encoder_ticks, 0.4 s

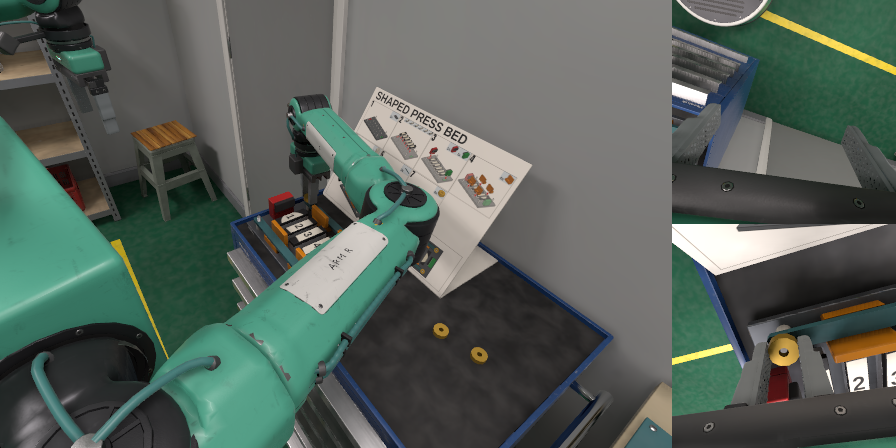R joints 84 -6 -87 62 -96 91 84, 621 152 56, -1 0 -100, -28 -96 0, 25. L joints 27 106 6 137 124 -100 48, 297 380 275, 0 0 -100, 0 100 0, 110. Torso joints 699. Base. Camera 108 -388 593, 58 50 -64, 69 -73 5
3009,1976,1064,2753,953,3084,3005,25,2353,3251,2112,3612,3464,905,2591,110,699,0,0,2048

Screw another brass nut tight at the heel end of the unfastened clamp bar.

3001,1973,1076,2749,936,3094,3628,20,2352,3252,2113,3612,3464,906,2592,110,699,0,0,2048
